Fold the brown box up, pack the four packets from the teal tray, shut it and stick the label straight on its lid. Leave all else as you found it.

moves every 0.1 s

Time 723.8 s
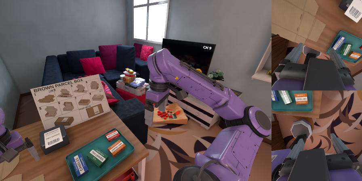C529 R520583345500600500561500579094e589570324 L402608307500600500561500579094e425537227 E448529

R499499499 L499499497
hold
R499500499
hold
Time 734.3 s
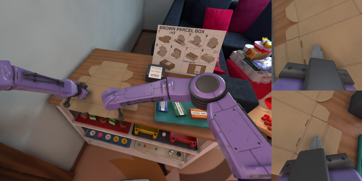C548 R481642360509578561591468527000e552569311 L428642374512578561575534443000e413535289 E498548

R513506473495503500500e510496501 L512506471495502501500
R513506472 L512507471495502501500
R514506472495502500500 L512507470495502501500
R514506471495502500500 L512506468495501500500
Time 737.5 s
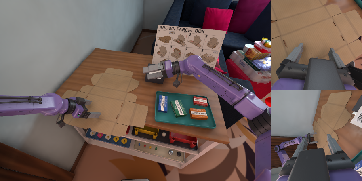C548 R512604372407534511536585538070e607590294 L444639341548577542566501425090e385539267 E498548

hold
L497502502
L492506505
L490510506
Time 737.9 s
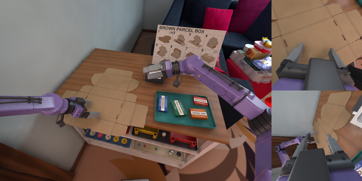C548 R512604372407534512536585538070e606590294 L443640342548577542566501425090e385540267 E498548

L492511505
L497510502503501500500
L499506500509500499500
R498503501 L499505499516500500500
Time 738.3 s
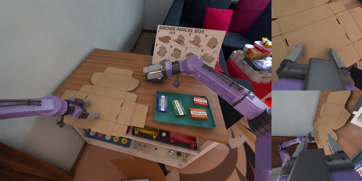C548 R512604372407534512536585539070e606590294 L441642344549574547565505424090e382544268 E498548

R494508504 L499505499522499500500
R490512506 L499505498525498500500
R489514507 L499505498526498499500
R481515510 L499505499521498499500
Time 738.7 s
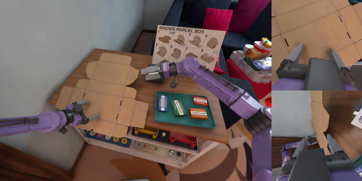C548 R510607373407534511536585539070e604591296 L441642343548558566566525429090e374554260 E498548

R468514515 L499506500512498500500
R456514520e463508521
R452513521 L499506502
R460511517499501500480
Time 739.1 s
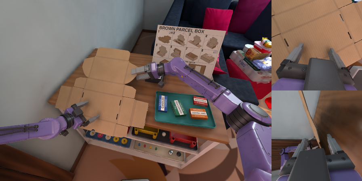C548 R495612379407534511535585539070e593593302 L441641342548550573568532434090e371559257 E498548

R473507512
R487504507500501500460
R496502504500501500469
hold
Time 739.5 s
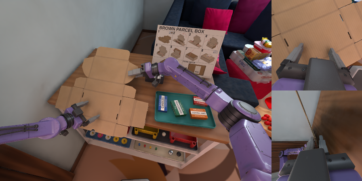C548 R490613381407534512536585538019e587593305 L441641342548550572568532434090e371559257 E498548

hold
R499502502502499499500 L499507503497500500500
R499502502506498497500 L499508503493501500500
R498500498514496493500 L500509504488501500500
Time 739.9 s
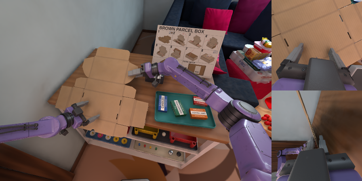C548 R490613381407535512537583542019e587593305 L441641343548552570567529432090e371559258 E498548

R496496491524494489500 L500509504484502499500
R494494482532492484500e518489495 L500510504482502499500
R493495475535492481500 L500510504480502498500
R491499468536492478500 L500510503480502497500
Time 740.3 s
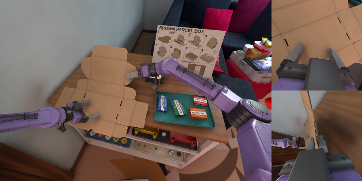C548 R489611374414546520545554571019e592590303 L441642343550564558566515426090e374552261 E498548

R488504461536493476500 L500510503481501496500
R486506455537494475500 L500510502486501494500
R485506451538495475500 L501510501493501494500
R486505449538495476500 L500509501499500493500
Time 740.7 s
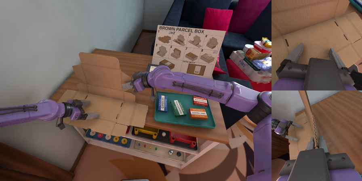C548 R485613358427557538548502588019e599578301 L441642344555568549565502424090e375553262 E498548

R485511449541494475500 L500509500502500494500
R486517450543494474500e489510507 L500509500502500495500e492518493
R486521455542495475500 L500509499e495515496
R488522462537497478500 L499509500
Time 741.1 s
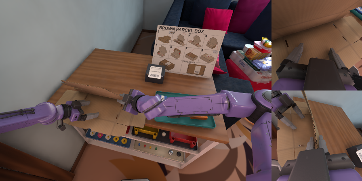C548 R480618341440551562534446577019e597577302 L442642344559562552565502424090e371560258 E498548

R491522473531499484500
R493521481524500489505
R500507499504502498500
R506490516482504506508
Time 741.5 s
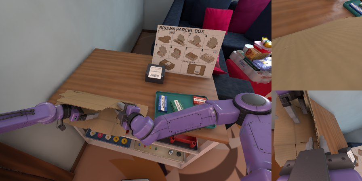C548 R479623334445542572526426562024e590584305 L441642344559562552565501424090e371561258 E498548

R515478531466504511500
R520478535459502511500e527452486
R524480536458500511508e522452485
R528482536459500511500e518466486
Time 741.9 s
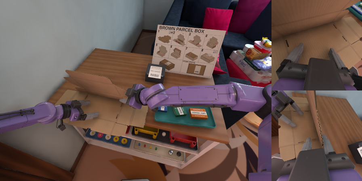C548 R486615346440565547536469588040e599570301 L441642344559562552565501424090e371561258 E498548

R532486536461501511500e514491490
R538492533463501510500e515510491
R545497528464500510500e511519494
R540500519471499508500
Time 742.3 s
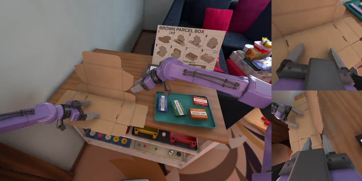C548 R500612357432571518538513591040e604570298 L441642344559562552565501424090e371561258 E498548

R525500510
R508501504493499502500
R500502501
hold
